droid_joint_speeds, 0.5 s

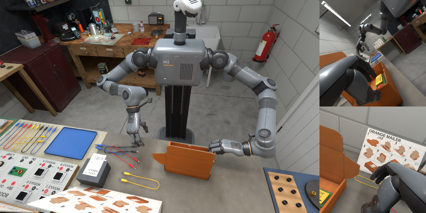R joints 14 60 -27 142 32 -77 78, 488 -146 189, 5 34 -94, 99 -16 0, 65, tips 17 6 123, 27 87 125, 6 87 125, -13 40 66. L joints 19 65 -23 96 134 -74 -84, 476 217 107, -4 -50 -86, 6 86 -51, 31, tips 17 -23 123, 26 -71 125, 6 -71 124, -15 -71 121. Torso joints 721. Base. Camera 907 23 831, -70 -13 -70, -14 99 -4

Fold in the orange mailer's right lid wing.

[0.00, 0.00, 0.00, 0.00, 0.00, 0.00, 0.00, 0.32, 0.000, -0.003, 0.000, 0.000, 0.000, 0.000, 0.000, 0.000, 0.000, 0.000, 0.000, 0.000, 0.00, 0.00, 0.00, 0.01, 0.00, 0.01, 0.00, 0.68, 0.000, 0.000, 0.000, 0.000, 0.000, 0.000, 0.000, 0.000, 0.000, 0.000, 0.000, 0.000, 0.000, 0.000, 0.000, 0.000]
